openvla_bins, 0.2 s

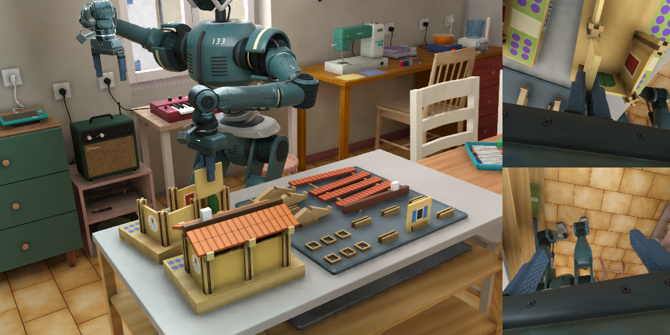R -469 -309 1759, 4 92 38, -81 -19 56, 110. L -111 22 1385, 4 92 38, -67 -26 69, 5. Base. Camera 718, -4 -92 -38

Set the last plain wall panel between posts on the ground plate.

128 128 128 128 128 128 255 128 139 132 128 128 128 0 128 128 128
